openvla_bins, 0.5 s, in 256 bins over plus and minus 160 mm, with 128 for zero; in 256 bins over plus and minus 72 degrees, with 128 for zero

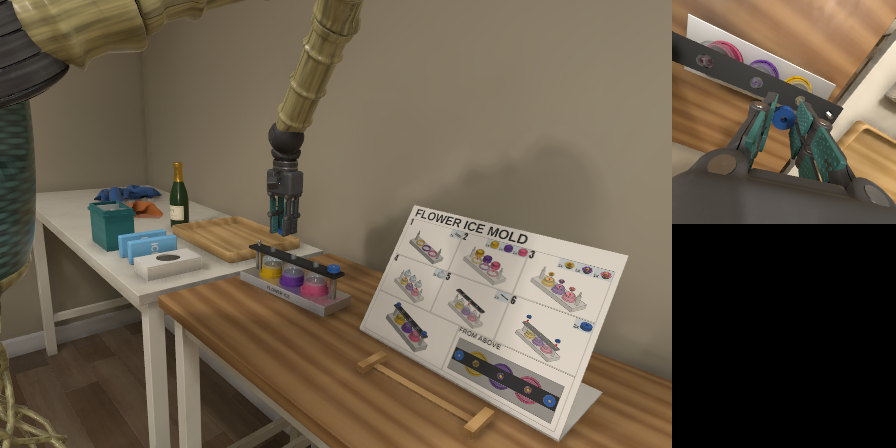R -137 7 1113, -6 96 26, -83 -19 52, 27. Base. Camera 451, 6 -97 -25

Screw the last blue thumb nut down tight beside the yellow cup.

87 115 142 131 77 115 40 128 128 128
